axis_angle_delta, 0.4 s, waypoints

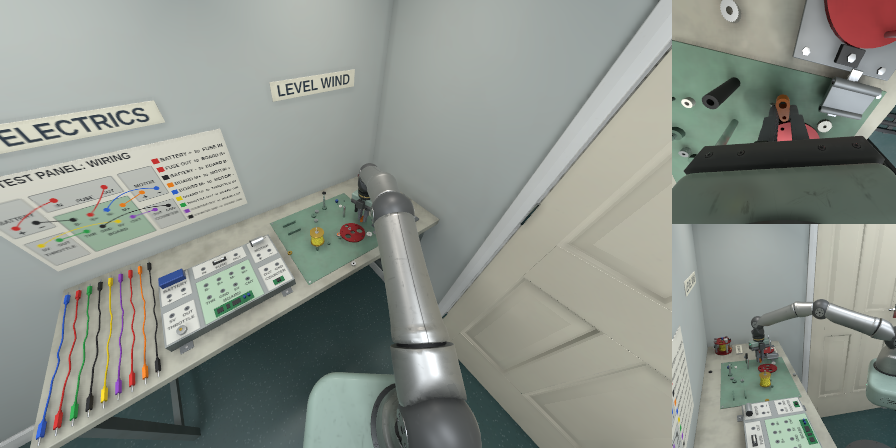R 738 62 28, -4 3 -100, -60 -80 0, 16. Head 2 45. Camera 14 153 720, 70 3 -71, 4 -100 0

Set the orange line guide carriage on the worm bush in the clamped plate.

position: 0.1 -3.0 5.0; rotation: 0.02 -0.05 1.00 25.0; gripper: 0.0
head: -0.3 -0.2
